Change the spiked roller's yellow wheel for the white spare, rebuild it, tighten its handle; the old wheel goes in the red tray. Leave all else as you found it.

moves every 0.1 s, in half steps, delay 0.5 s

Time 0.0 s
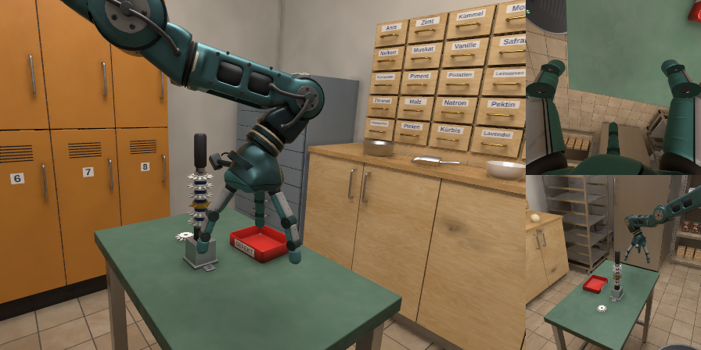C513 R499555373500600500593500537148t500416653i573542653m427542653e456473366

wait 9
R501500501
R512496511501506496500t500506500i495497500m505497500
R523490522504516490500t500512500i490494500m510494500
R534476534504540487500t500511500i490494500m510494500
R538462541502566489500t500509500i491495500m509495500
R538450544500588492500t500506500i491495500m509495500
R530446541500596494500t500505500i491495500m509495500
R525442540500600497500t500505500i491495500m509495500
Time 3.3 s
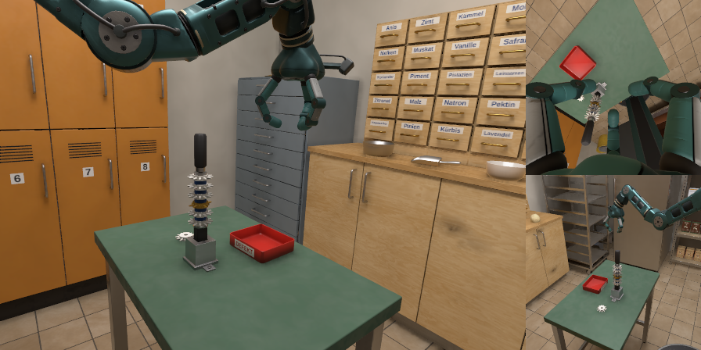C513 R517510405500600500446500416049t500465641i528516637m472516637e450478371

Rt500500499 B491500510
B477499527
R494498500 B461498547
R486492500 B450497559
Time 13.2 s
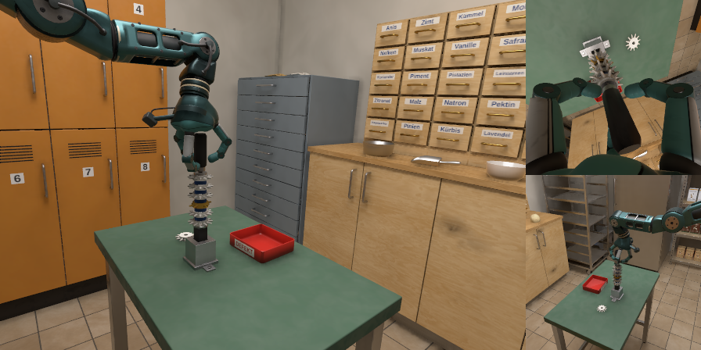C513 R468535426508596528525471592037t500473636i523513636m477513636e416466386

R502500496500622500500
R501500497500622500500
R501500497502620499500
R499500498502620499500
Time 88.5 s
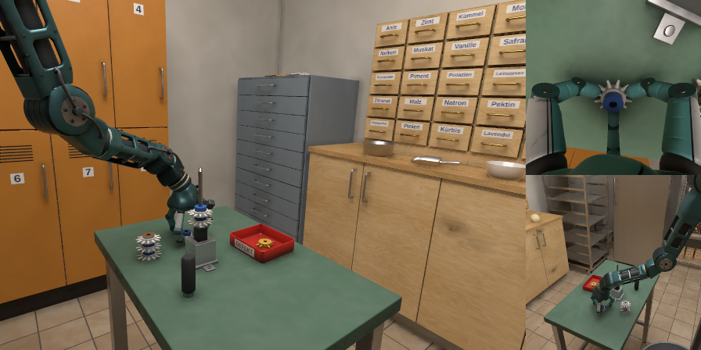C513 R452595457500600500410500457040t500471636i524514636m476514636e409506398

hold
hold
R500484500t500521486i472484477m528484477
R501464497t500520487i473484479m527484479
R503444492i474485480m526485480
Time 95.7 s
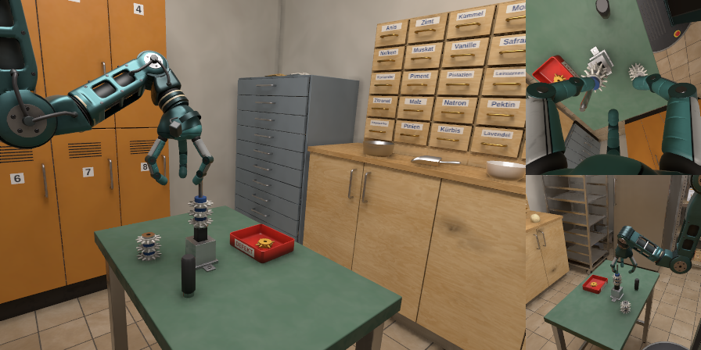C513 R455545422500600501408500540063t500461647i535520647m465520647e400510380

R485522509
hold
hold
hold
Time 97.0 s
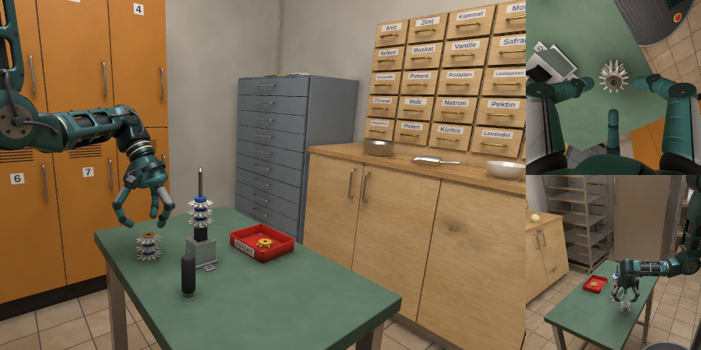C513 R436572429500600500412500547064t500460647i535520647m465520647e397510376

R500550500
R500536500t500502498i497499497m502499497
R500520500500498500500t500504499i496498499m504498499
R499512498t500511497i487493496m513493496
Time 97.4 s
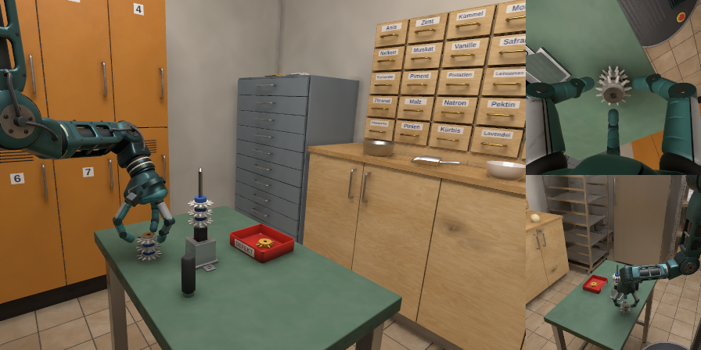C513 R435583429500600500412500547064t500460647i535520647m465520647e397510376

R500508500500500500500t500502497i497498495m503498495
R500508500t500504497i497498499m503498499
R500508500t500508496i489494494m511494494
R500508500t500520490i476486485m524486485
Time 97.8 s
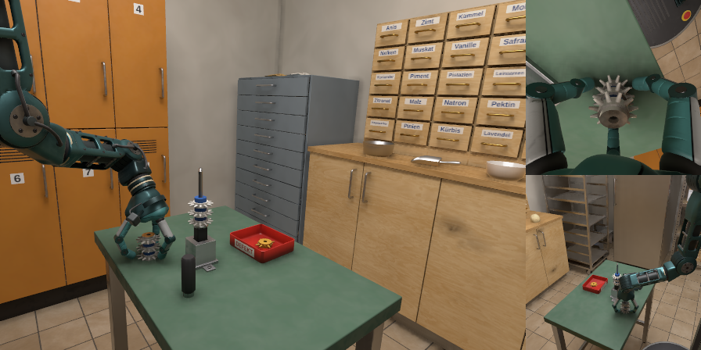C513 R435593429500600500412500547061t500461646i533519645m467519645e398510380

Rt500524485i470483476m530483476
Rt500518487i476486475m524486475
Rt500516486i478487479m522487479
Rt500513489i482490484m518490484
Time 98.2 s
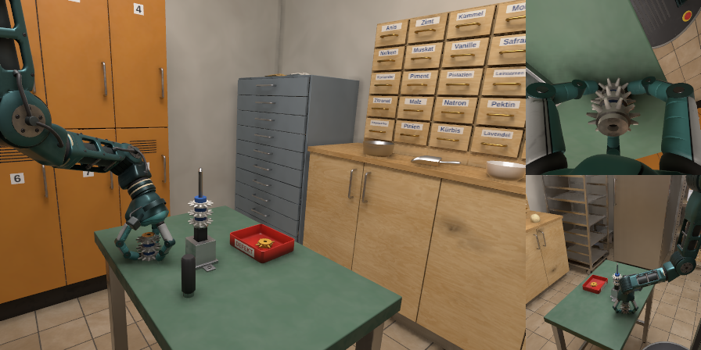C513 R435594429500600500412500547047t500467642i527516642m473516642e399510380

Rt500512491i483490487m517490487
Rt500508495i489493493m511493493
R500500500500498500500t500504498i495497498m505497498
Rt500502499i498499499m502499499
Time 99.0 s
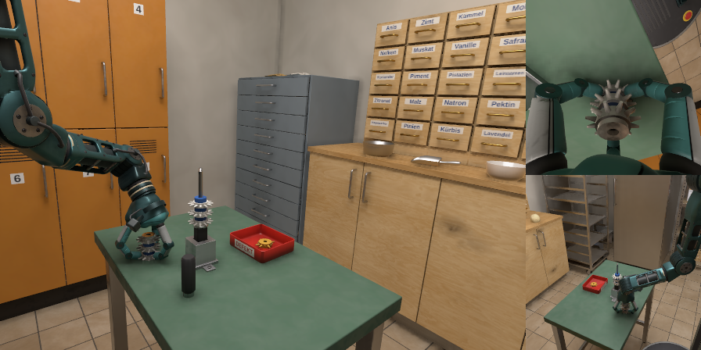C513 R435595429500600500412500547035t500474637i523513637m477513637e399510381

R504434498t500511494i486492491m514492491
R506410495
R514392491500502500500
R523386487
R533384485500496500500
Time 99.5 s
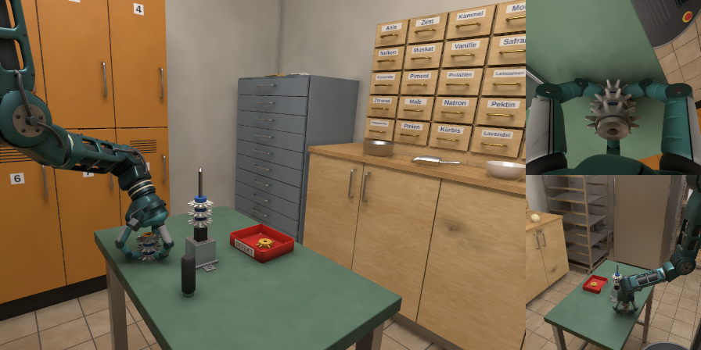C513 R435594429500600500411500546036t500474637i523513637m477513637e398510380

R538386482498490501500
R545388483498484501500
R553390486498478501500
R562396491499468498500
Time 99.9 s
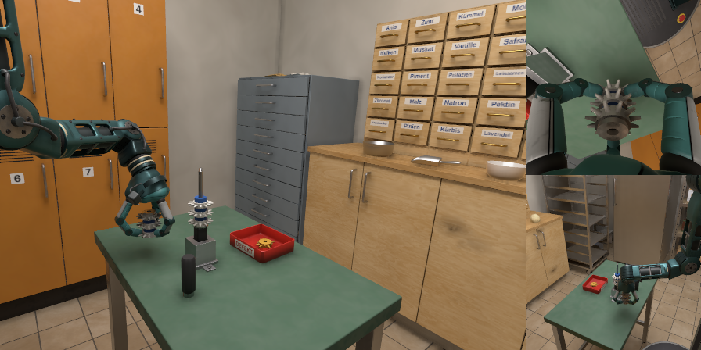C513 R437577428500600500412500547036t500474637i523513637m477513637e397510375

R570402498499460498500
R574416508499462498500
R574432512497468499500
R561454512498480501500i487492492m513492492
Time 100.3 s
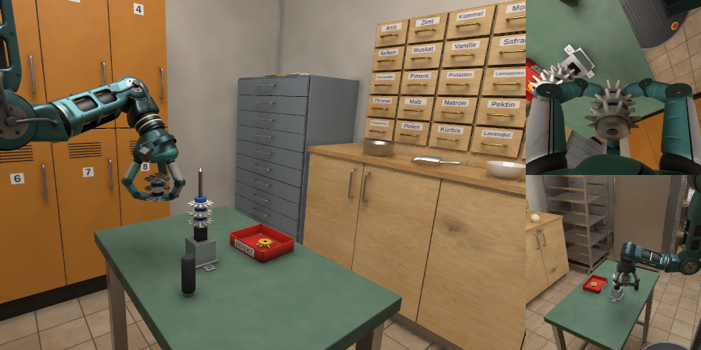C513 R444553425500600500409499541036t500474637i523513637m477513637e397510376

R542472509
R520488504
hold
R500498500501500497500
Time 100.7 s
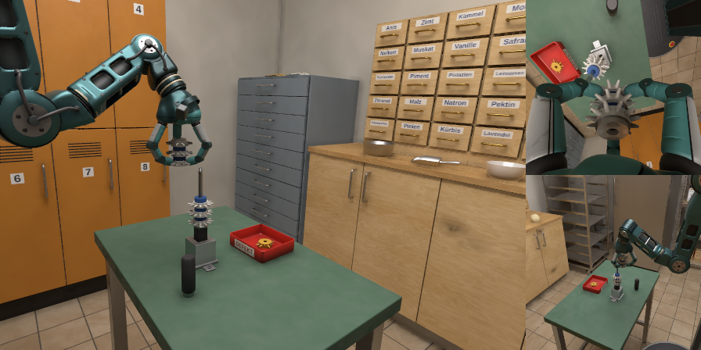C513 R458533424500600501402500518036t500474637i523513637m477513637e404509384

hold
Rt500510494
hold
hold
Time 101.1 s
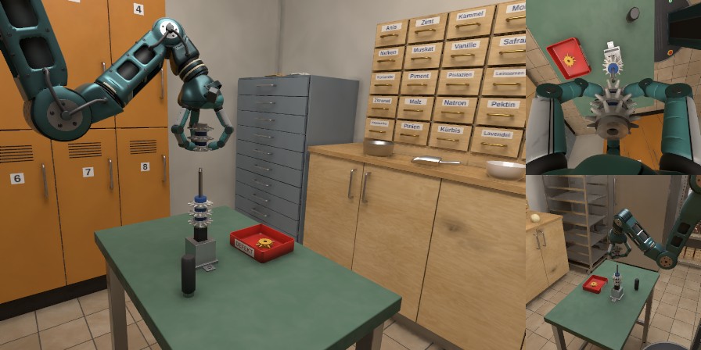C513 R468526426499600500400499509036t500474637i523513637m477513637e412507391

R497518499498500501500
R497538499
R499548498
R500546500
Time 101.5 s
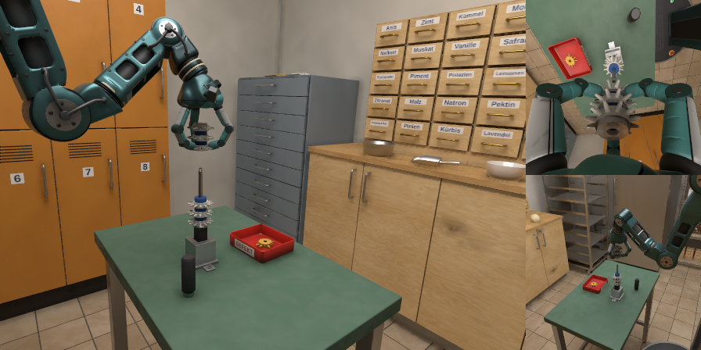C513 R468526426500600500400500509036t500474637i523513637m477513637e412507390

R499542498
R499536498
R500530500
R500528500
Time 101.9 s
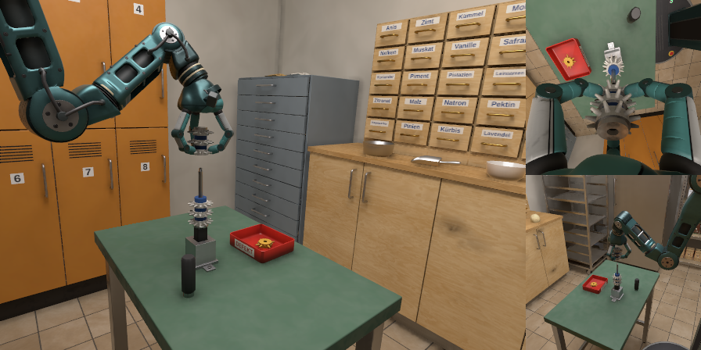C513 R468530426500600499400500508036t500474637i523513637m477513637e410508389

R500530500
R500530500
R500530500
R500528500
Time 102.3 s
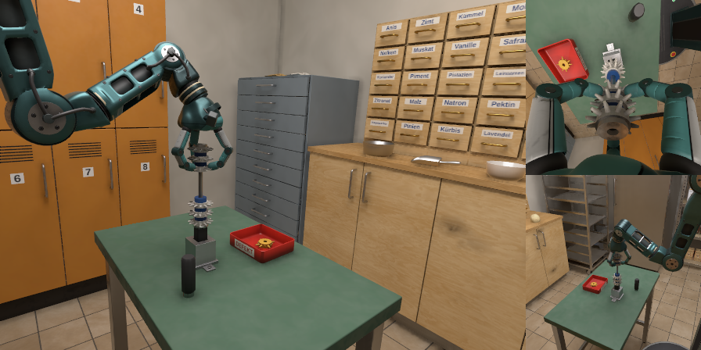C513 R468539426500600499400500509036t500474637i523513637m477513637e407509386

R500530500
R500528500
R500526500
R499522498i487493492m513493492
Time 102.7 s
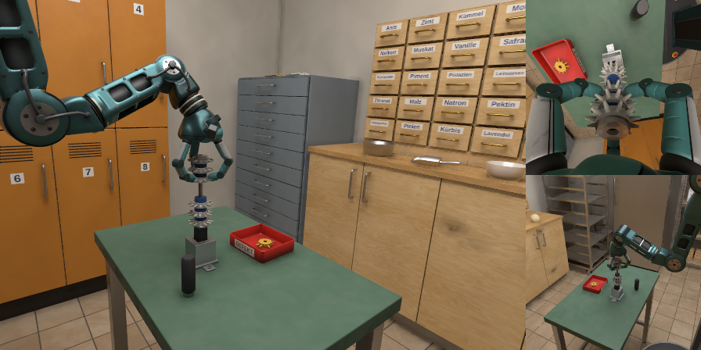C513 R468545426500600499400500509036t500474637i523513637m477513637e405509384

R500514500t500507495i491495494m509495494
Rt500502498i497498498m503498498
Rt500498499i501501499m499501499
hold
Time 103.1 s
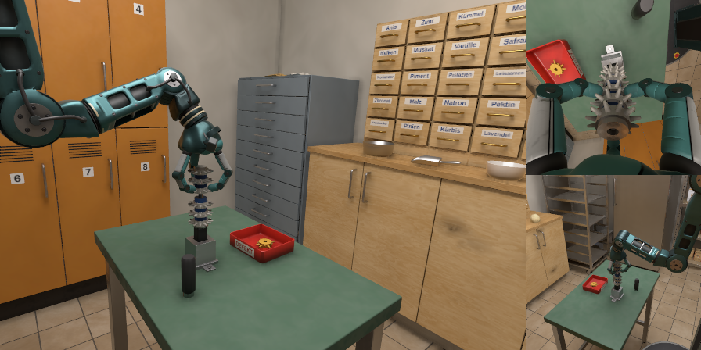C513 R468551426500600499400500509036t500474637i523513637m477513637e404509383

Rt500498500i502501500m498501500
Rt500496500i503502500m497502500
Rt500495501i504502501m496502501
Ri504503501m496503501
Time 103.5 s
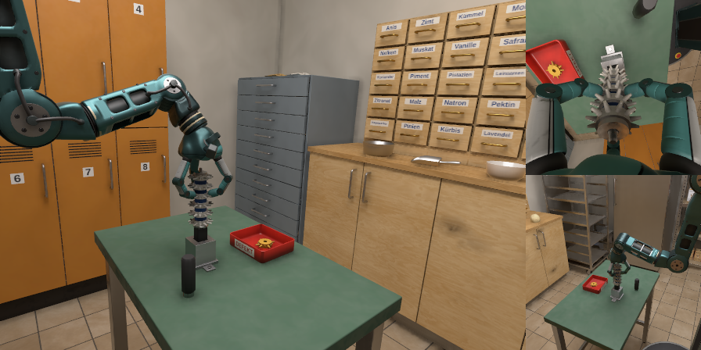C513 R468554426500600500400500509036t500474637i523513637m477513637e404509383

Rt500493501i506504501m494504501
Rt500493502i507504503m493504503
R500498500i505503504m494504504
R500494500t500499503i502501504m498501504
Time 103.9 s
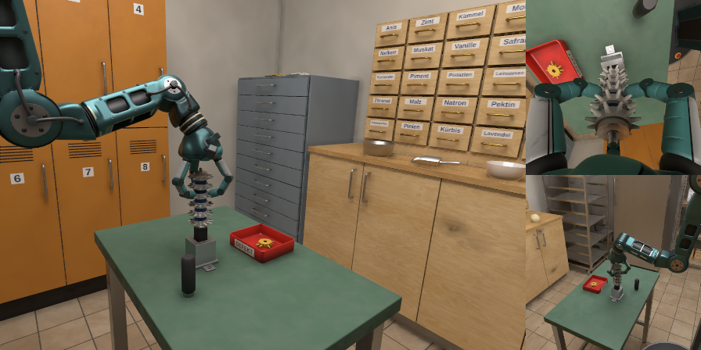C513 R468554426500600500400500509037t500473636i523513636m477513636e403509383

R500490500t500499505i501501505m499501505
R500490500t500502502i499500502m501499502
R500492500t500497506i503502506m498501506
R500492500t500498504
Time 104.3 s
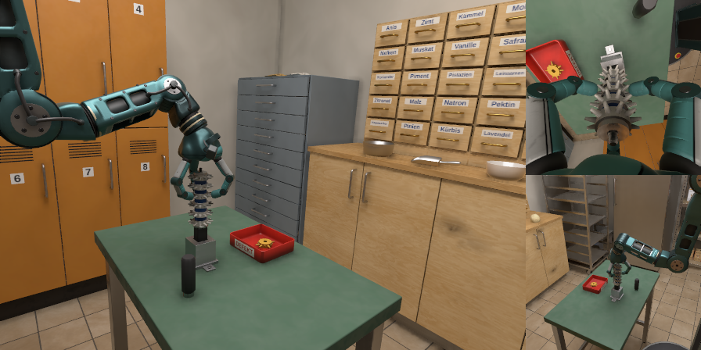C513 R468554426500600499400500509052t500465637i530517637m471517637e403509383

hold
Ri500500501
hold
Rt500499501
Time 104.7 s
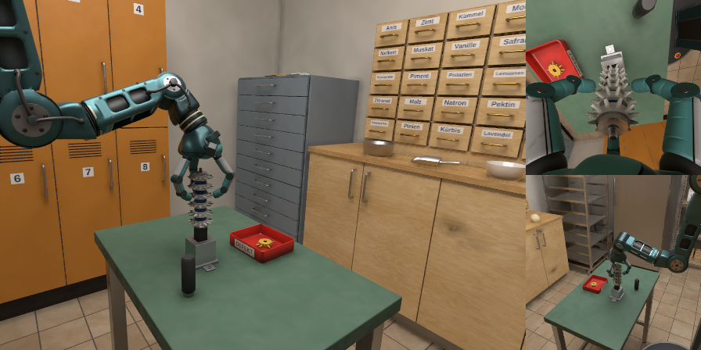C513 R468553426500600500400500509058t500463642i532519643m467519643e404509383

R500498500
R500484500t500499501
R500464500
R500446500501500502500
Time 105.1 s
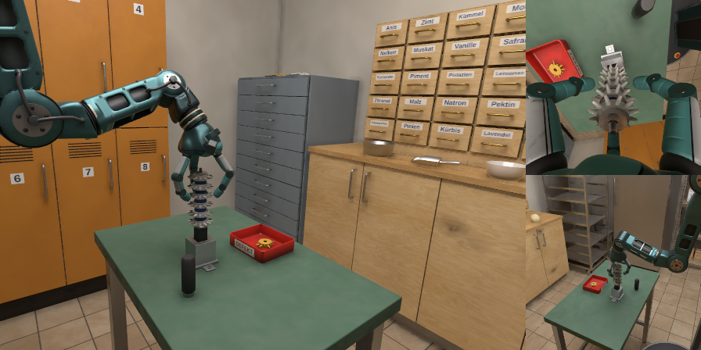C513 R467552426500600500400500509063t500461646i535520647m465520647e404509383

R500436500t500502497i497499496m502499496
R500434500t500505492i496497493m504498493
R498440496t500505493i496498493
R486456480500496500500i496498493m504498493
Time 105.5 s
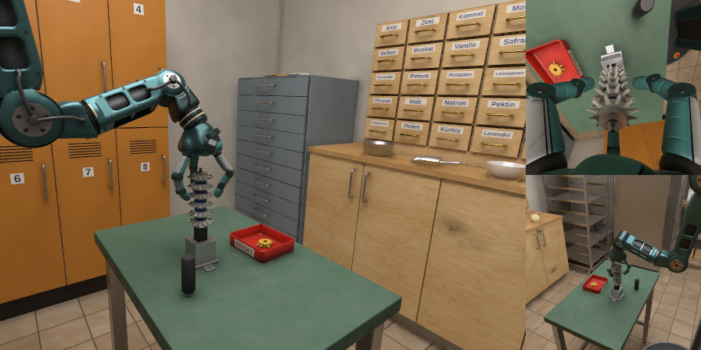C513 R467551426500600499400500509063t500460647i535520647m465520647e404509383

R474474459500492500500i496498495m504498495
R468502436498492501500t500501499
R470528421t500502498
R484558417500502500500t500503497
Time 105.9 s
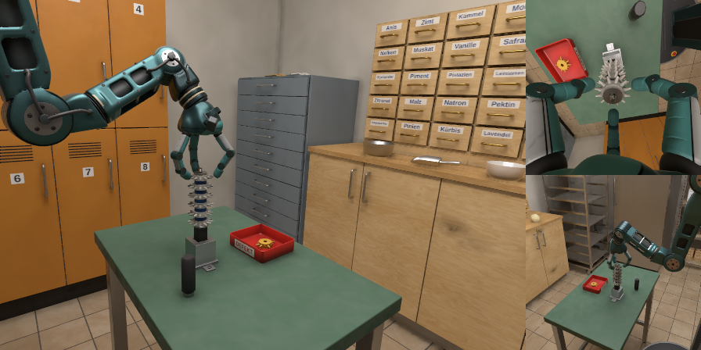C513 R467539426500600500400500509058t500463644i532519644m468519644e407509386

R498580419500508500500t500501501i497498499m503498499
R511598429500512500500t500505500i491495496m509495496
R520604438499514498500t500500499i499500500m501500500
R526602446499514498500t500500498i503502501m497502501
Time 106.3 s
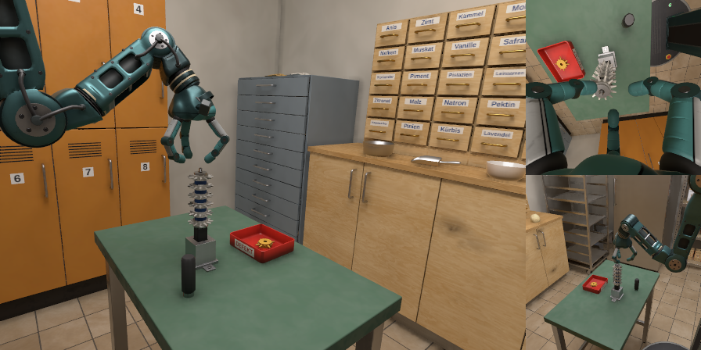C513 R463533418500600500400500505049t500466640i528516637m472516637e403509382

R527592454499512498500
R522570468
R517546479499504498500
R508522490
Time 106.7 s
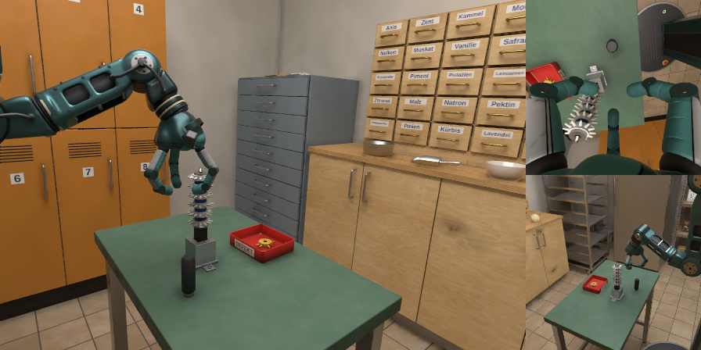C513 R462548402499600500400499509042t500469639i524514635m476514635e390510372

hold
R500500500
hold
hold
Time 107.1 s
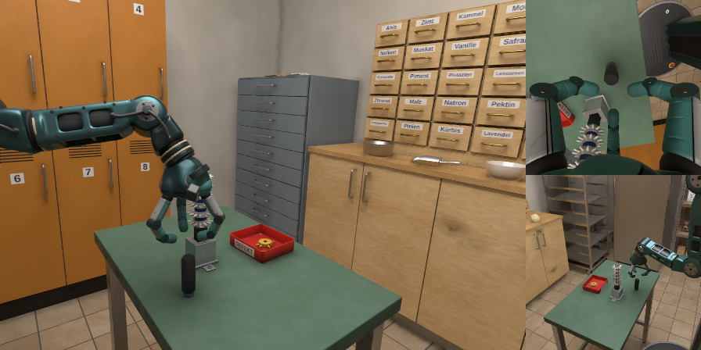C513 R467567392499600500401499517046t500469637i527515636m473515636e388509373

hold
hold
R497520503
R495546504
R497574503
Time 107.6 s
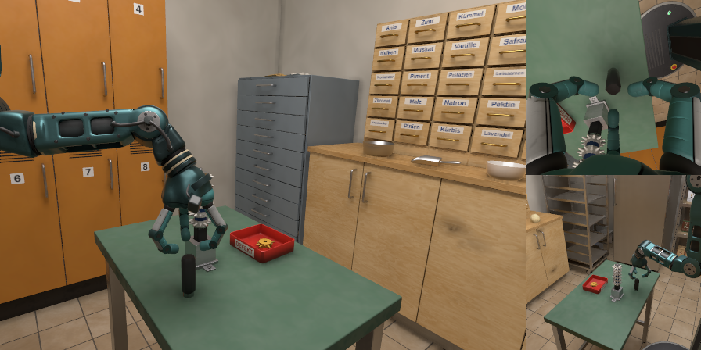C513 R468570391500600500402500518046t500469637i527516636m473516636e388509373

R499588503
R500580500
R500560500500498500500
R500532500
hold
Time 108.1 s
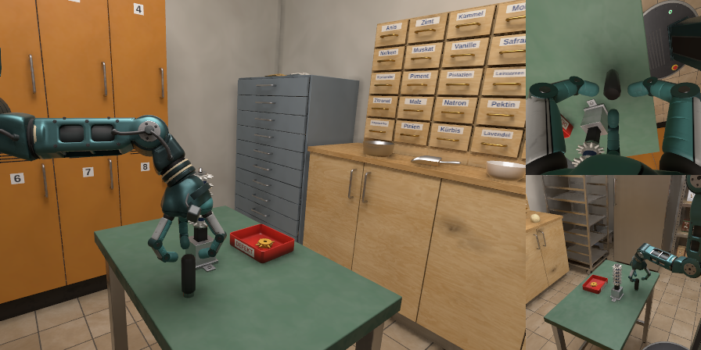C513 R467576391500600500402500518046t500469637i527516636m473516636e388509373

hold
Rt500501499i498499500m502499500
Rt500504499i496498500m504498500
Rt500504500
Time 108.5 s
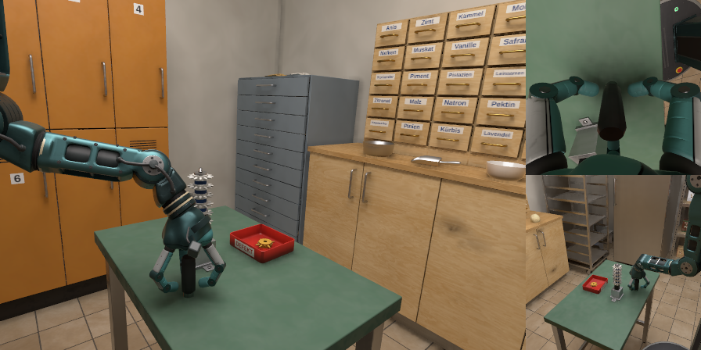C513 R467591392499600500401499517046t500469637i527516636m473516636e392510374

Rt500501500i499500500m501500500
Rt500505498i495497497m505497497
Rt500501500i500500501m501500500
Rt500503499i495497498m505497498
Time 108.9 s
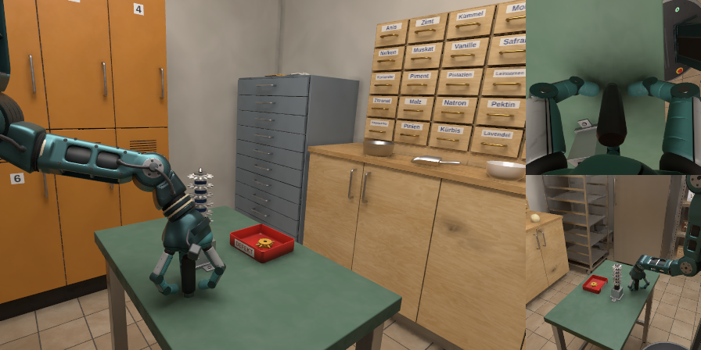C513 R467591392500600500401500517045t500469636i526515636m474515636e392510375

R500500500500502500500t500500502i500500502m500500502
Rt500503501i497498501m503498501
Rt500504501i497498502m503498502
Rt500505500i496498500
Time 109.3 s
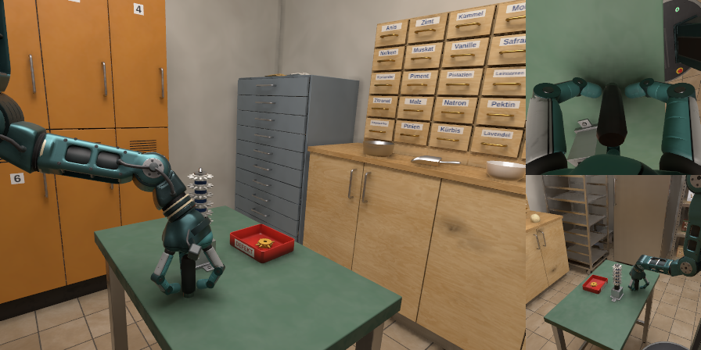C513 R467591392500600500401500517035t500474635i522513635m478513635e392510375

Rt500504500i496498500m504498500
Rt500503497i494496496m506497496
Rt500510493i485491489m515491489
Rt500516488i478488481m521488481
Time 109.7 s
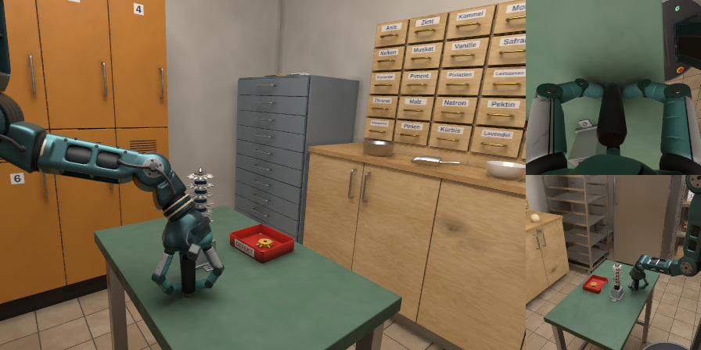C513 R467591392500600500402500518031t500476637i520512636m480512636e392510375

R500498500t500512492i482490486m517490486
R500484500t500510494i485492489m514492489
R503470501t500509495i486492491m513492491
R515462504500504500500t500508495i487493491m512493491
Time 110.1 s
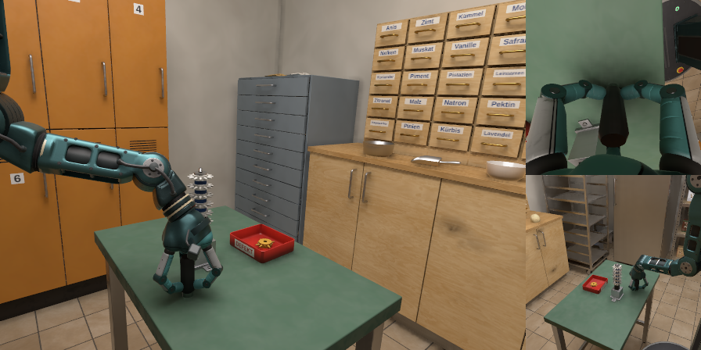C513 R467591392500600500402500518023t500479636i517510636m483510636e392510375

R532460512500510500500i488493492m512493492
R554448530500514500500
R568436546500514500500i487492491m513492491
R572426564500506500500t500509494i486492489m514492489
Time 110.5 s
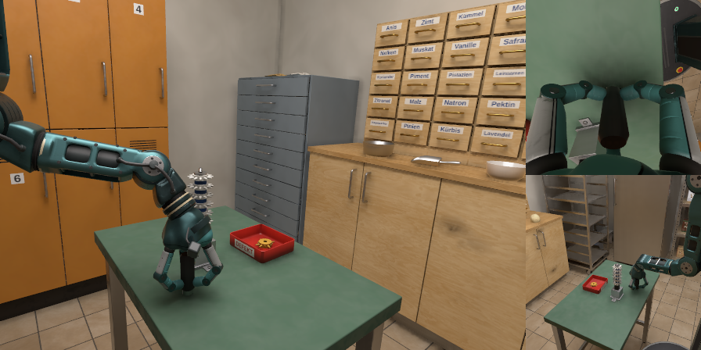C513 R467589392500600500402500518022t500480635i517510636m484509635e392510374

R565424578500496500500t500510494i485491489
R553426590500484500500t500509494i486491489
R542426595500474500500m514492490
R531428600501466502500
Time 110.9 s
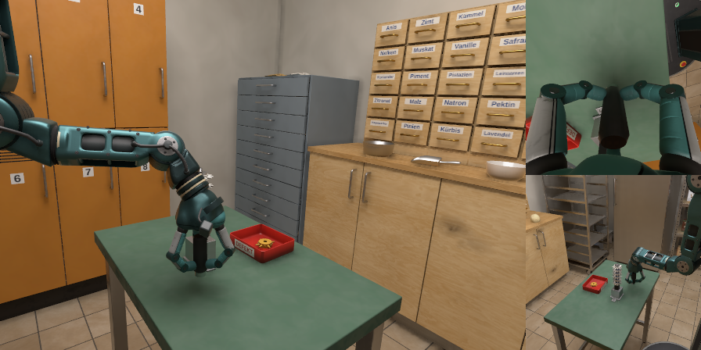C513 R475580396500600500403500525022t500480635i517510636m484509636e396510376

R524428604501462502500
R517432607500458500500
R511434609500454500500
R506434612503452501500
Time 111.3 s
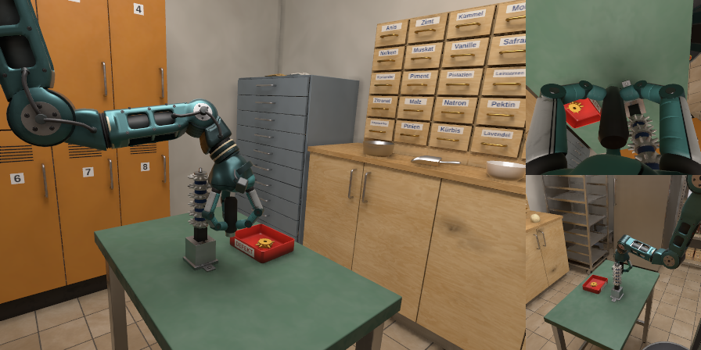C513 R488564412500600500402500519022t500480635i517510636m484509636e411509383

R503434611503452501500
R503436611502456499500
R502438609500460500500
R504440604501466502500
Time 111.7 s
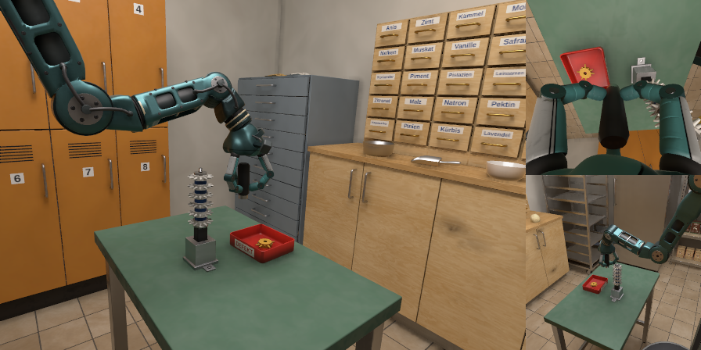C513 R492550434500600499400500491022t500480635i517510636m484509636e421505393

R506444594503474501500
R509456571502484499500
R508470545
R504484522
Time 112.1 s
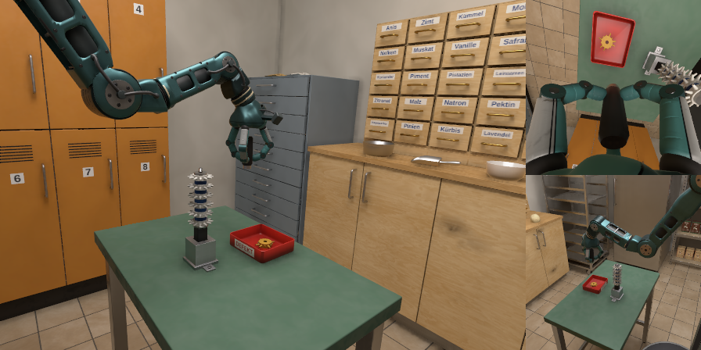C513 R493537457500600499409500459022t500480635i517510636m484509636e429498405

hold
hold
hold
hold
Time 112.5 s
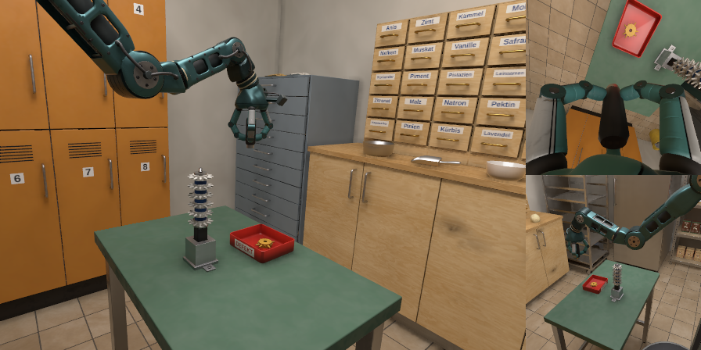C513 R494526474500600499417499445022t500480635i517510636m484509636e436488418

B499500500
B493500498
B481500493
B466500488
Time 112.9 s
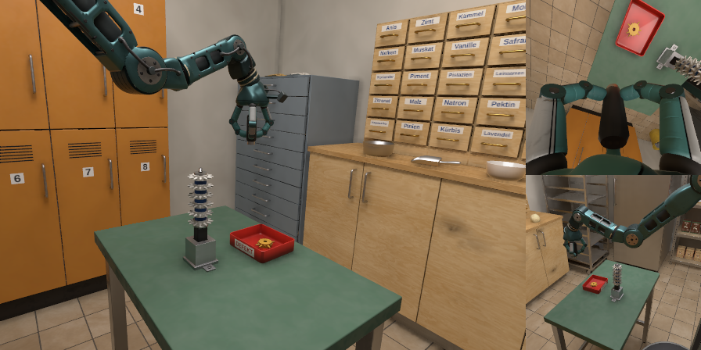C513 R495525476500600500417500445022t500480635i517510636m484509636e437486420

B453501483
R491490491502498499500 B443501480
B437501479
R498496496 B436501480
B438501479
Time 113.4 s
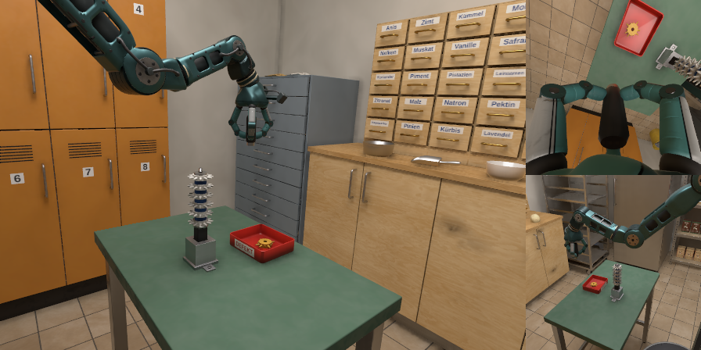C513 R494526474499600499416499445022t500480635i517510636m484509636e435486417

B444501480
B452501484
R502502503 B464501488
B478500493
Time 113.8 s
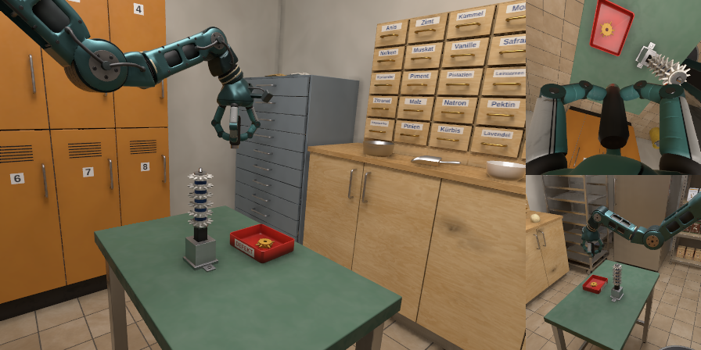C513 R482525452500600500414500449022t500480635i517510636m484509636e422486400

hold
hold
hold
hold
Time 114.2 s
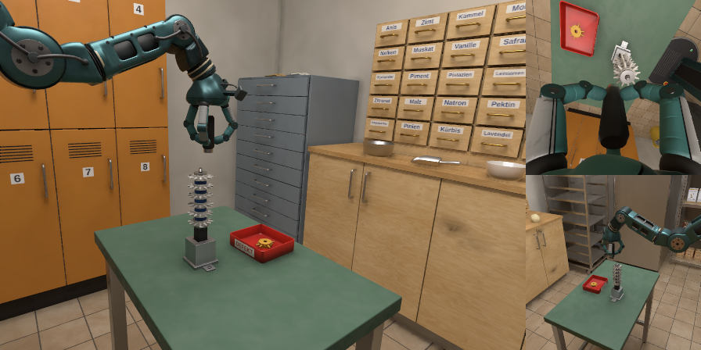C513 R470525430500600500411500454022t500480635i517510636m484509636e406486381

hold
hold
R496496498
hold
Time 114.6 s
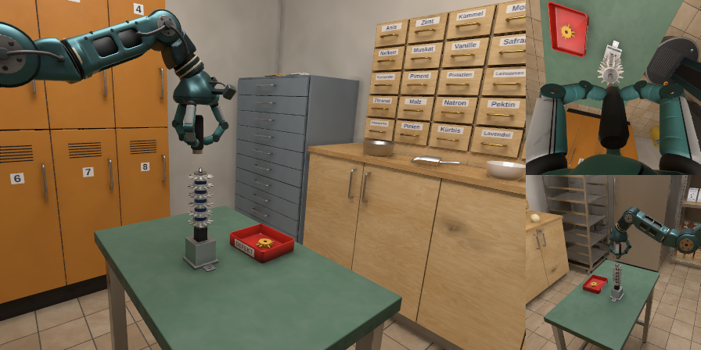C513 R466525426500600500411500455022t500480635i517510636m484509636e402486377

hold
hold
hold
hold
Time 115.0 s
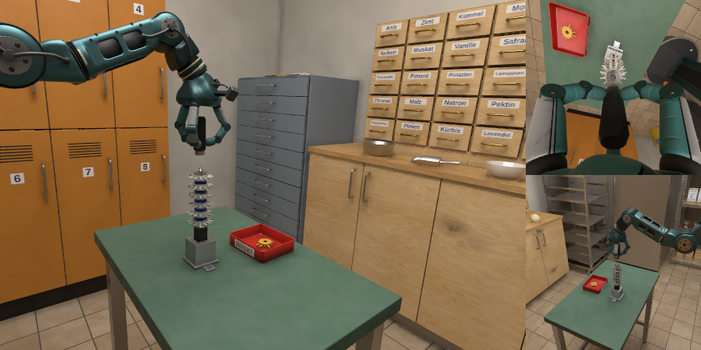C513 R467525426500600500411500455022t500480635i517510636m484509636e403486378

hold
hold
R503512498
R505526497
